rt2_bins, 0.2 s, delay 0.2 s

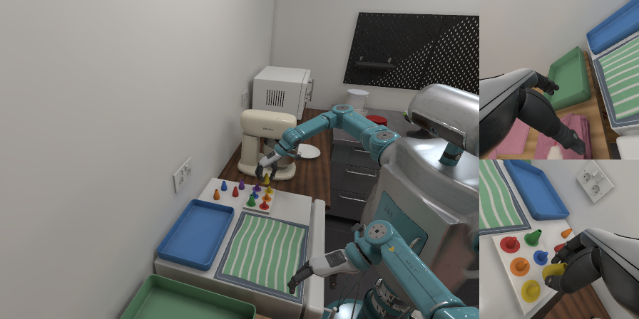R 446 -432 100, 1 0 -100, 100 7 1, 22, tips 15 26 124, 21 62 125, 4 63 126. L 446 130 151, 17 0 -99, -99 0 -17, 96, tips 15 12 123, 21 -106 124, 4 -106 125. Base. Camera 700 506 776, -12 -85 -51, -99 12 2

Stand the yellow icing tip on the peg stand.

0 126 127 125 128 128 129 237 128 128 128 128 128 128 128 128 128 128 128 128 128 128 128 0 128 128 128 128 128 128 128 128 128 128 128 128
